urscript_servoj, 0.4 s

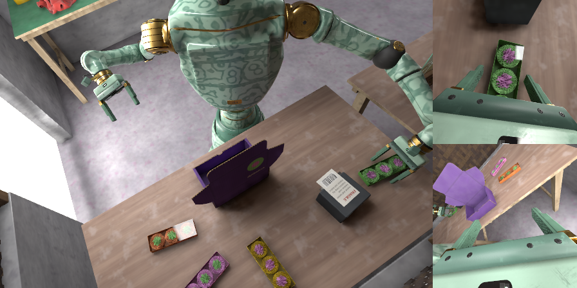R joints -37 24 77 140 -104 101 -44, 248 -405 232, 69 45 -56, 26 -88 -38, 110. L joints 34 68 -37 57 -89 88 -123, 447 522 24, 23 -56 -80, -92 -39 1, 88. Torso joints 315. Base. Camera 852 49 945, -51 -12 -85, -1 99 -14
servoj([-0.6534, 0.4219, 1.3357, 2.4357, -1.8137, 1.7608, -0.7726]) # right
rq_move(0) # right
servoj([0.6012, 1.1829, -0.6521, 1.0015, -1.5555, 1.5317, -2.1531]) # left
rq_move(51) # left
set_torso([0.315])
set_base([0.000, 0.000, 0.0000])

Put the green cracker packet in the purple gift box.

servoj([0.5969, 1.1718, -0.6531, 0.9995, -1.5564, 1.5180, -2.1484]) # left
rq_move(132) # left
set_base([0.000, 0.000, -0.0006])
